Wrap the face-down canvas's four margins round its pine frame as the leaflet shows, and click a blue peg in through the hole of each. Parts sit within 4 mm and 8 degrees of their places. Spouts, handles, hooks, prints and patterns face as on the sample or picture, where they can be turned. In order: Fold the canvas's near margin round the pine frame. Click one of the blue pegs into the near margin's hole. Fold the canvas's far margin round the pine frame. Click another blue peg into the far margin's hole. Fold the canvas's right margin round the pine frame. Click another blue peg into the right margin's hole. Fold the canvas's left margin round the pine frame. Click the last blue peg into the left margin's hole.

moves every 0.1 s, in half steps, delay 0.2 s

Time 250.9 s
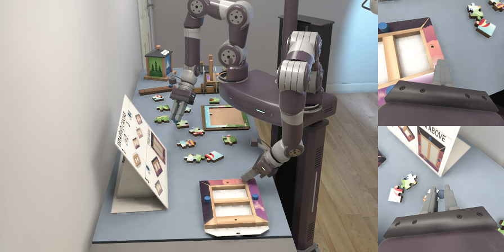C525 R481693669466578448416499554020e511579698 L543712587436571528541501591000e573606552

R543504399498472500500
R545504399498472500500
R547506400498472500500
R548506402498472500500
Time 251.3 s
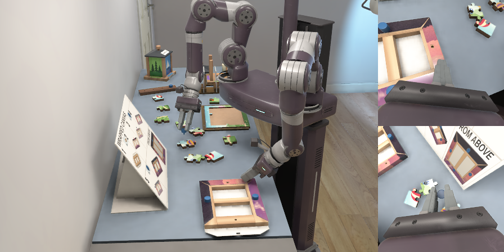C525 R490694647478579442406500535020e513580684 L543712587436571528541501591000e573606552

R548506402498472500500
R552508403498472500500
R554510403498474500500
R556512406498474500500
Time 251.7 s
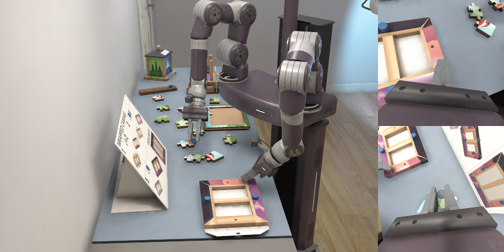C525 R501696626490579439401500516020e517582671 L543712587436571528541501591000e573606552

R557514410498474500500
R561516411498474500500
R564520414498476498500
R563524420498476498500
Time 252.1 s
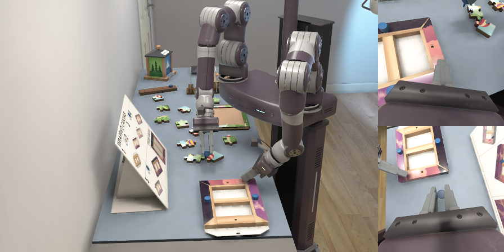C525 R513699606501578438400499497020e522586659 L543712587436571528541500591000e573606552

R550524441498480500500
R535520463498486500500
R519514480
R510508490
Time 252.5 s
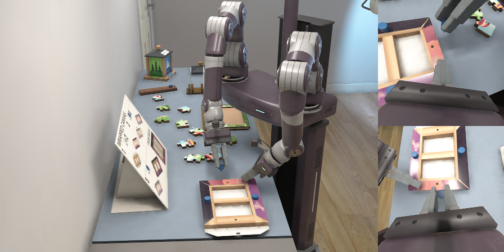C525 R525704591511578439402500482020e526593648 L543712587436571529541500591000e573606552

R505502497500498500500
hold
R500500500
hold
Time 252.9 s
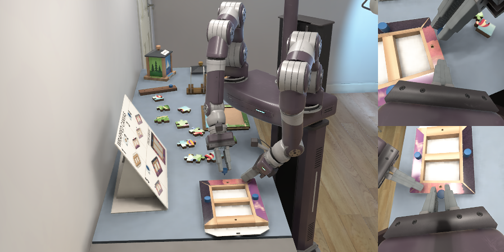C525 R527705589513578439402500479020e527595646 L543712587436571529541500591000e573606552

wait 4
R500500502
R500502502
hold
hold
